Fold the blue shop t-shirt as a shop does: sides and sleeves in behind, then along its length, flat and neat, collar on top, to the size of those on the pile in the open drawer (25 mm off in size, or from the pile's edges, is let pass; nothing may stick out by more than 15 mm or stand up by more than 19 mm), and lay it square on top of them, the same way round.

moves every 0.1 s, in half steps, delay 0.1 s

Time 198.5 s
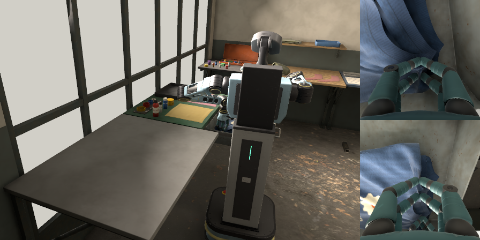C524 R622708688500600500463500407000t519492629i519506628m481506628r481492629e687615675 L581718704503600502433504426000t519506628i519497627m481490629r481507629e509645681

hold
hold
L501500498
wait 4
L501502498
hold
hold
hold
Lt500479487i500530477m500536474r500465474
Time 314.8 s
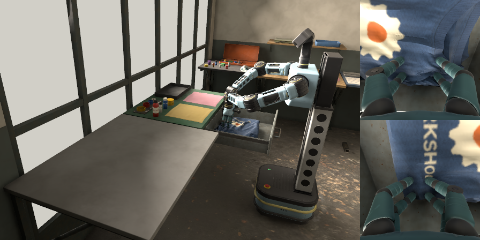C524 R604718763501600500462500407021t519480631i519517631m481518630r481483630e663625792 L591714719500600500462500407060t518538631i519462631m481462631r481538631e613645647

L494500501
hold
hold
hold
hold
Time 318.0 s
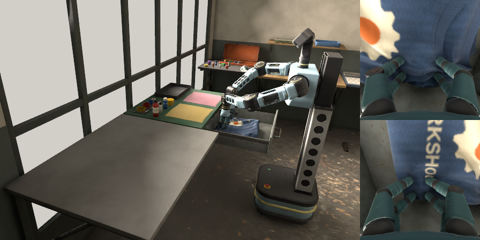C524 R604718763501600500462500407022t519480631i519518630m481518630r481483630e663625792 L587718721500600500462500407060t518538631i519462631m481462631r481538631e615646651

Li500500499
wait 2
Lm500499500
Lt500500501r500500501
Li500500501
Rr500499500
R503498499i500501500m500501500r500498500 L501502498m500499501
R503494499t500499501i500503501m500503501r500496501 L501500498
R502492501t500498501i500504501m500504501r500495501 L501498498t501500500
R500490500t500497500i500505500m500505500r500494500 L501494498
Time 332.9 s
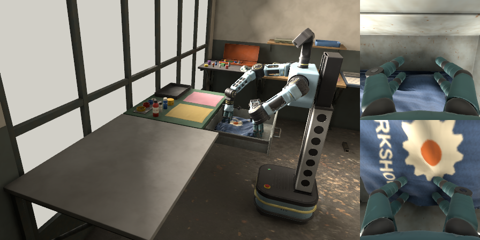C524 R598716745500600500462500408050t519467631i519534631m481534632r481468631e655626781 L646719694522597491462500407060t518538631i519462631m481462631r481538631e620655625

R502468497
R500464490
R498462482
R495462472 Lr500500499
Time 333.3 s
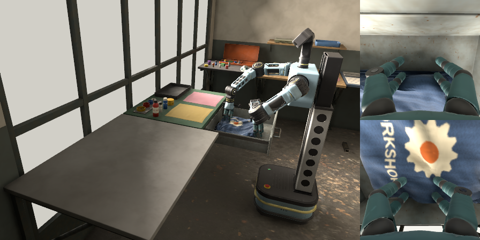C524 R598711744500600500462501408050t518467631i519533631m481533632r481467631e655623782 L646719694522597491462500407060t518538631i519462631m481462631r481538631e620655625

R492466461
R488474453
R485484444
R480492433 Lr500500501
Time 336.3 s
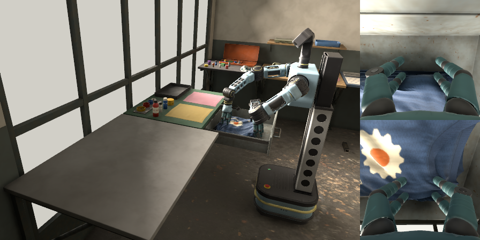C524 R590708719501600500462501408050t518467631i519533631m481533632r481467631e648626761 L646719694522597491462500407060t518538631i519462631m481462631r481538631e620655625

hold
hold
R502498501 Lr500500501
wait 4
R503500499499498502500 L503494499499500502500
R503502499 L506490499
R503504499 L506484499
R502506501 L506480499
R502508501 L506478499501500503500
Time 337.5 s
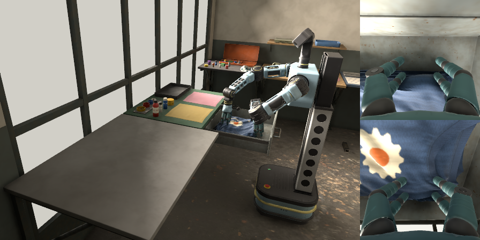C524 R590709719500600500462500407050t518467631i519533631m481533632r481467631e648627761 L646718694522597491462500407060t518538631i519462631m481462631r481538631e619654625

R503508499 L506476499
R503510499 L504476501501500506500
R501512498 L502476501503500507500
R498514499 L496474507504500508500
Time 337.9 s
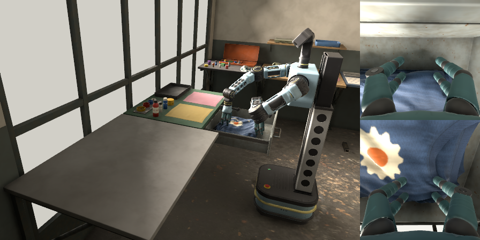C524 R590710719500600500463500407050t518467631i519533631m481533632r481467631e648628760 L647714694520598491462500407060t518538631i519462631m481462631r481538631e619653625

R497516498 L486472510503500509500
R494518498 L475472515504500512500
R494518498 L468474519504500515500
R494518498 L464484521506500516500
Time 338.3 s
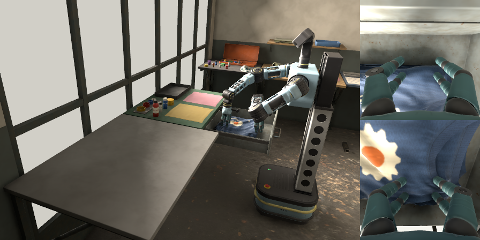C524 R589713719500600500462500407050t518467631i519533631m481533632r481467631e648630758 L644710695515599494462500407060t518538631i519462631m481462631r481538631e617652626

R495516497 L464492521508500517500
R496516499 L465504520508500517500
R497514498 L466510518508500517500
R497512498 L473516515504500515500
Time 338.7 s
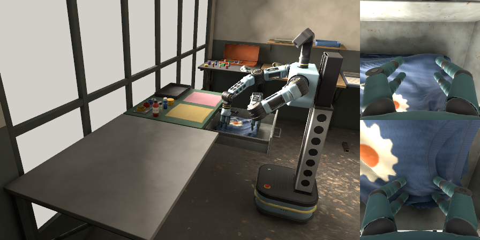C524 R588716718500600500462500407050t518467631i519533631m481533632r481467631e648632755 L638709699506600497462500407060t518538631i519462631m481462631r481538631e616651627

R497510501 L477518513505500511500
L482518509503500507500
R500504500m500500499 L487518505
L492518504
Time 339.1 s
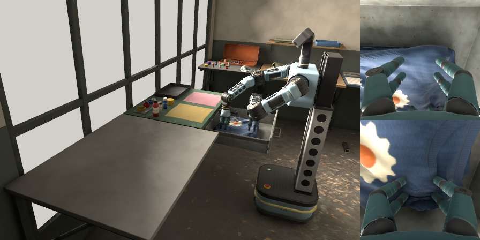C524 R587717718500600500462500407050t518467631i519533631m481533631r481467631e648633754 L634712701500600499462500407060t518538631i519462631m481462631r481538631e617651627

L493518503
Rm500501500 L495516504
Rt501500500r500501500 L495514504
L495514504
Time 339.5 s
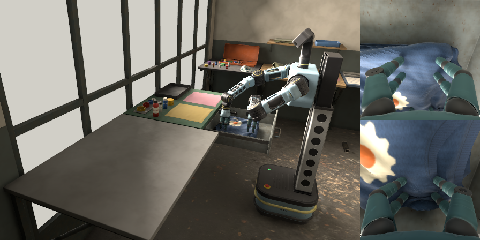C524 R587717718500600500462500407050t518467631i519533631m481533631r481467631e648633753 L633715701500600500462500407060t518538631i519462631m481462631r481538631e617652628

L493512503
Rt500500501 L496510502
L496508502
Rm500501501 L499508502
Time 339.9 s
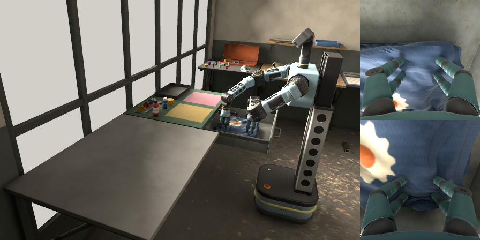C524 R587717718500600500462500407050t519467631i519533631m481533631r481467631e648633753 L632717702500600500462500407060t518538631i519462631m481462631r481538631e617652628

L499508502
Rt499501500r500501501
hold
Rm500501500 L500500500
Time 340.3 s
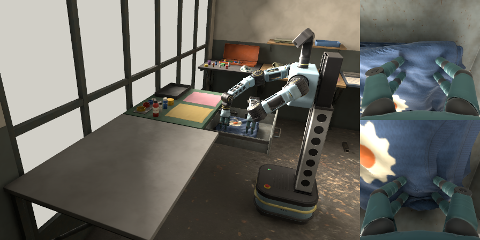C524 R587717718500600500462500407050t518467632i519533631m481533631r481467632e648633753 L631718702500600500462500407060t518538631i519462631m481462631r481538631e617653628

Rt500500499r500501500
hold
hold
Lr500500499
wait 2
R502502501r500500499 L502504501
R502504501
L502506501
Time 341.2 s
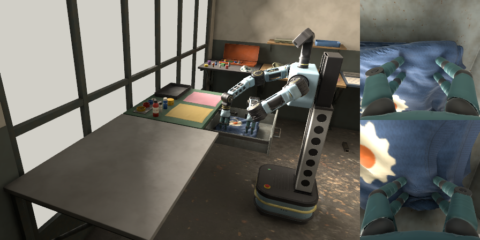C524 R587718718500600500462500407050t518467631i519533631m481533631r481467631e648633753 L631718702500600500462500407060t518538631i519462631m481462631r481538631e617653628

L500506500r500500501
Rm500500499 Lm500501501
R502502501 Lr500500501
R502504501t500500501
Lt500500499
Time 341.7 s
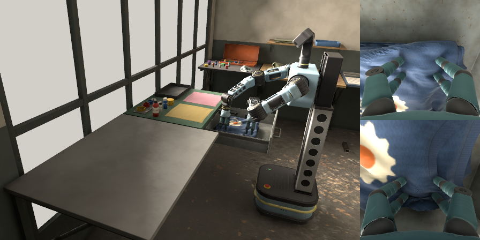C524 R587718718500600500463500407050t518467631i519533631m481533630r481467631e649634753 L631718702500600500462500407060t518538631i519462631m481462631r481538631e618653628

L500504500
Rm500500501r500501501
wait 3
Rt501500499
Ri500500499 Lt500500501
Lr500501500
Lm500500499
Lr500500499
Rt499500501i500500501 Lr500500499
hold
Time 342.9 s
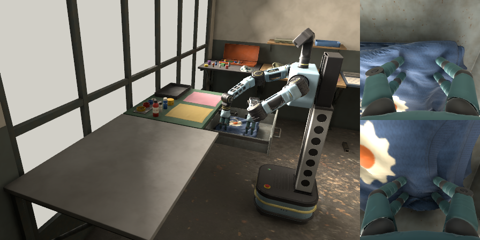C524 R587718718500600500463500407050t518467631i519533631m481533631r481467631e649634753 L631719702500600500462500407060t518538631i519462631m481462631r481538630e618653628

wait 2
Rr500500499 Lt500499500m500500501
Lr500500501
hold
Rt500500499
Ri500500499
Rr500500501
Rt500499500
hold
R502500501 Lt501500499
R502494501 L500498500
R502488501 L500492500
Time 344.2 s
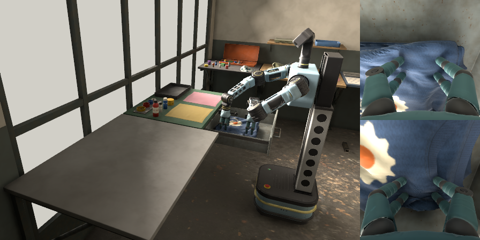C524 R587718718500600500463500407050t518467631i519533630m481533631r481467631e648634753 L631718702500600500462500407060t519538631i519462631m481462631r481538631e618653628

R502482501m500501500 L501488498
R502480501t500500501i500500501r500501500 L503484499
R502478501 L503482499t499500501
R503476502t500501500 L502480501
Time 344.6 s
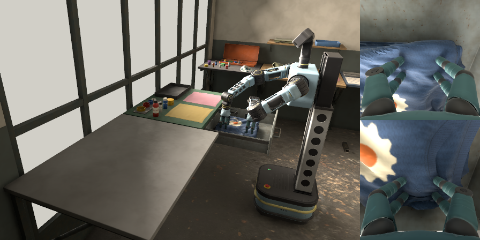C524 R587715718500600500463500407051t518466631i519533631m481533631r481467631e648632755 L631716702500600500462500407060t519538631i519462631m481462631r481538631e617652628

R503474502m500499500 L502478501
R503474502 L503478502
R504476501 L503476502
R505476503 L505476503
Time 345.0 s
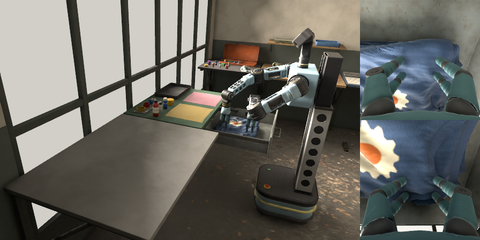C524 R587711718500600500463500407050t518467631i519533631m481533631r481467631e648629757 L631713702500600500462500407060t518538631i519462631m481462631r481538631e617651628

R506476506 L506476509
R510476514 L511476519
R515476525 L517474536
R522478539 L525474556
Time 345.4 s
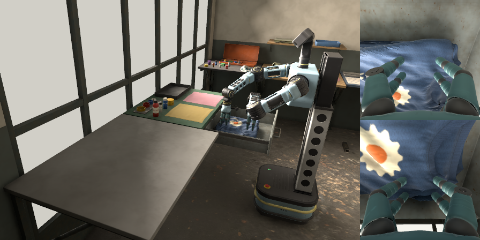C524 R588708720500600500463500407050t518467631i519533631m481533631r481467631e648627760 L632709705500600500462500407060t518538631i519462631m481462631r481538631e616651631

R527480552 L533474573
R532482560 L538476583
R534486564500500500500 L541480586
R534490564 L541488586
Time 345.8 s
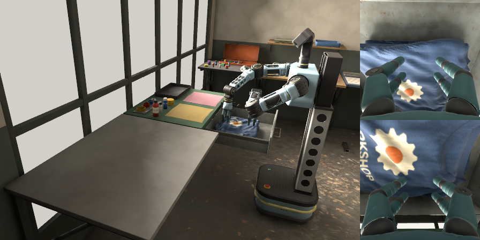C524 R592705729500600500463500407050t518467631i519533631m481533631r481467631e650623771 L638706717500600499462499407060t518538631i519462631m481462631r481538631e617652644

R536498565 L541496583
R535504567 L539504582
R536512568 L537510581
R533518566 L534514574
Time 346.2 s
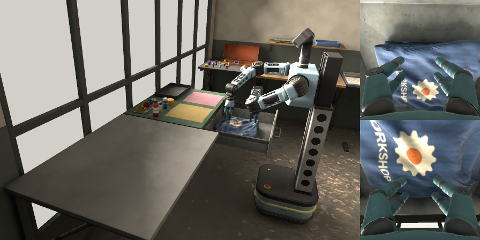C524 R597705739499600500462500407050t518467631i519533631m481533631r481467631e655621781 L644706730500600499462499407060t518538631i519462631m481462631r481538631e621653658

R530520556 L529516561
R524522543 L521518543
R517524528 L514518526
R510526517 L507520512
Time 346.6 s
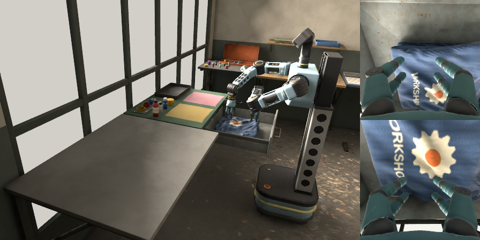C524 R601709747500600500462500407050t518467631i519533631m481533631r481467631e658622787 L647709738500600499462499407060t518538631i519462631m481462631r481538631e625653666

R505528511 L504520505
R504528508 L502520501
R504528505 L502520501
R504524505 L501520498
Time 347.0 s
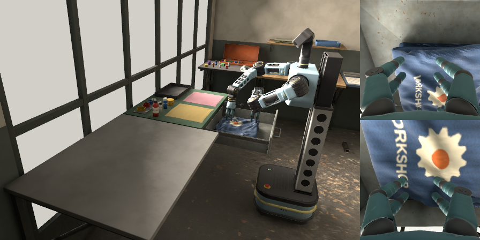C524 R602714749500600500463500407050t518467631i519533631m481533631r481467631e659624787 L648712739500600499462499407060t518538631i519462631m481462631r481538631e626654666

R503518507 L501518498
R504514508 L499516497
R503510509 L498514496
R503508509 L496512495
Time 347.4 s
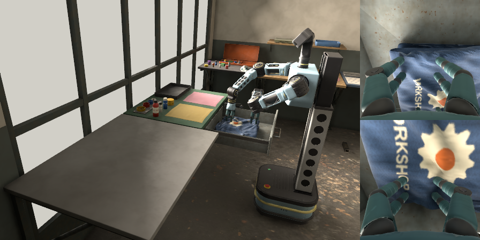C524 R602716750500600500463500407050t518467631i519533631m481533631r481467631e659626787 L648715739500600499462499407060t518538631i519462631m481462631r481538631e626655666

R500508510 L496510495
R500506510 L494510494
R500504510 L494508494
R502504511r500499500 L494508494
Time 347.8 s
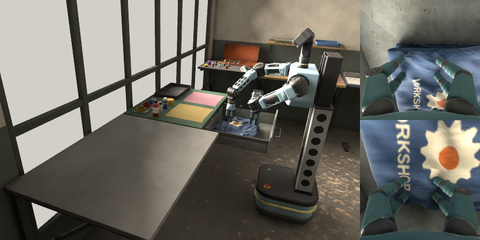C524 R602717752500600500463500407050t518467631i519533631m481534631r481468631e660626788 L647716738500600500462500407060t518538631i519462631m481462631r481538631e626656665

R502504511m500499500 L496508495
R502504511 L498506496
R500502510 L499506494
R500502510m500498500 L499506494
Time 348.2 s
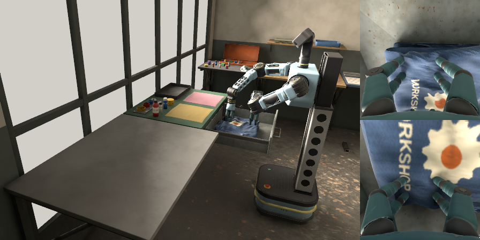C524 R603718753500600500463500407050t518467631i519533631m481535631r481467631e660626789 L646717738500600500462500407060t518538631i519462631m481462631r481538631e626656665

R502502508 L498506496
R502502508m500497500 L498504496
R502502508 L498504496
R502502508t500499500i500500499m500496499 L498504496
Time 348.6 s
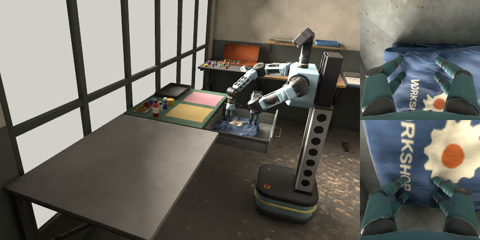C524 R602718755499600500463499407050t518467631i519533631m481535631r481467631e661626789 L646718737500600500462500407060t518537631i519461631m481462631r481538631e626656664

R502502508 L498504496i500501500
L498504496t500501500m500501500
Ri500499500m500497500 Lt500502499m500501499
Rr500498500
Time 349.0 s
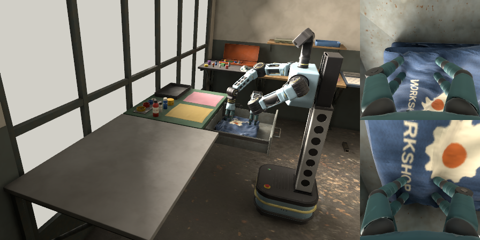C524 R602718756500600500463500407051t518467631i519534631m481533631r481468631e661626790 L646718737500600500462500407060t518538631i519461631m481461631r481538631e626656664

R502500501 Li500502500
Rt500499501i500498500 Lr500500499
hold
Lt500501501
Rm500498501 Lm500501500r500501500
R503502499m500499501
L499504497
R503504499t500500499 Lm500502501
hold
Rm500499500
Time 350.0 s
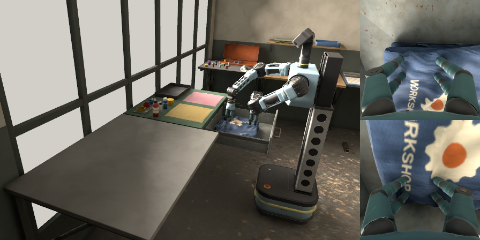C524 R603718756499600500462499407050t518467631i519533631m481532631r481467631e661626790 L645718737500600500462500407060t518538631i519462631m481462631r481538631e626656664

R501504498 L498506499i500502500r500501501
hold
L499504497t501502500
R502504501t501499500
R502506501m500500499
Lt500501500
Rt500499501i500499501
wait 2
Rt499499500m500500501r500498500 Lr500500499
Ri500498500
Lt499501501
hold
Lt499501500
Ri500498499 Lr500500501
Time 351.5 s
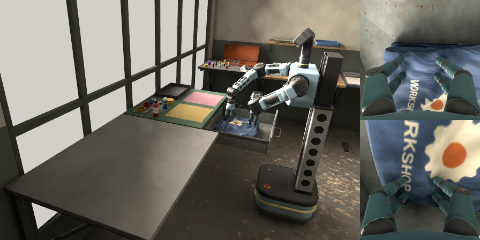C524 R602718756499600500462499407050t518467631i519533631m481533631r481467631e661627790 L646718737500600500462500407060t518538631i519462631m481462631r481538631e626656664

Rr500497501
Ri500499499 Lt500501500m500502499
Rt500499500
hold
Li500502501r500501500
Lm500501500
hold
Lt501501500i500502500
Rm500501501
Ri500500501 Lm500500501
hold
Rr500498500
Lt500501500
hold
hold
Rm500501500
Rt501499500
Rr500497500 Lt499501500
R501504498i500499499 Li500502499
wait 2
Rt499500500
Rm500501500 Lt500501500
Rr500498500
Li500501501
Ri500500501
hold
Lt501501500i500501500r500501499
R503500499t500499500i500501500 L498502499
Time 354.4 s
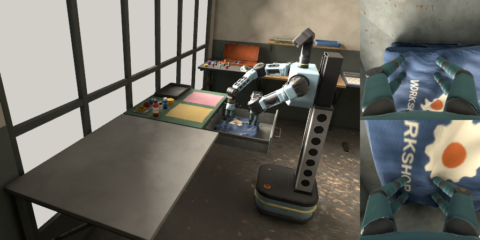C524 R602718756499600500462500407050t518467631i519533631m481533631r481467631e661627790 L645718737500600500462500407059t519538631i519463631m481462631r481538631e626656664

R503492499m500502500 L499494497
R501482498t500498500i500502499m500503500r500497500 L499482497m500500499r500501500
R499472497r500496500 L499472497t500500501
R499464494t500497500i500501500m500503500r500496500 L499466497i500500501r500500501
R499460494t500499500m500502500r500499500 L501462496t500499500
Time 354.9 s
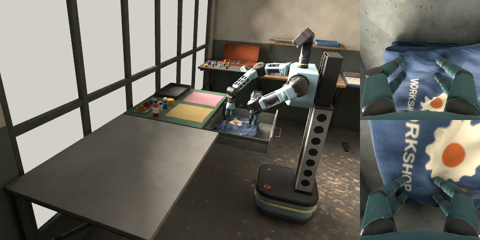C524 R602716756500600500462500407053t518465631i519535631m481535631r481464631e661625790 L645716737500600500462500407060t519538631i519463631m481462631r481539631e625655663

R498460492t500499500i500501500m500501500 L499460494i500499500m500500501r500499500
R496460492i500501500 L497460493i500500499
R492462490t500499500i500502500 L496462492r500499500
R492466490501500498500 L496466492
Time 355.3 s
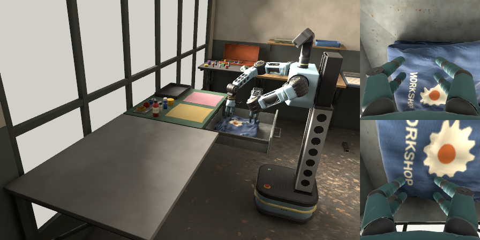C524 R602710755500600500462500407055t518464631i519536631m481536631r481463631e661622791 L645710736500600500462500407059t519537631i519463631m481462631r481538631e623654663

R491470489t500499500m500501500r500499500 L497472491m500501500r500499500
R491474489 L497476491
R492478487 L497480491
R492482487 L496484492
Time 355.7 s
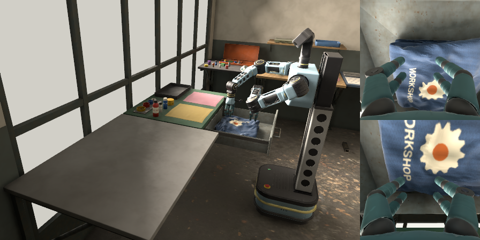C524 R600705754500600500462500407057t518463631i519537631m481537631r481463631e660620790 L644705735500600500462500407059t519537631i519463631m481463631r481537631e622652662

R494488491 L497488493
R496492495
L499496497
hold
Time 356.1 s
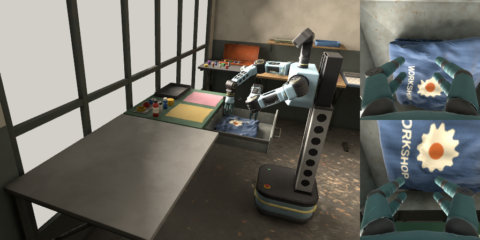C524 R599703752500600500462500407057t518463631i519537631m481537631r481463631e660620789 L643703734500600500462500407059t519537631i519463631m481463631r481537631e622652661

hold
R501500498
hold
hold
R501500496
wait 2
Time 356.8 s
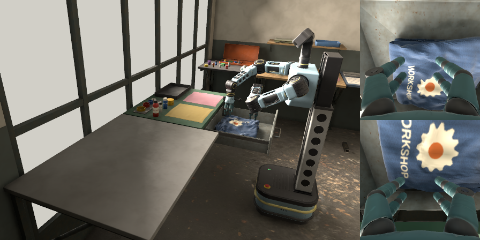C524 R599703752500600500462500407057t518463631i519537631m481537631r481463631e660620789 L643703734500600499462499407059t519537631i519463631m481463631r481537631e622652661

hold
hold
B500503500
B501513500
B501528500
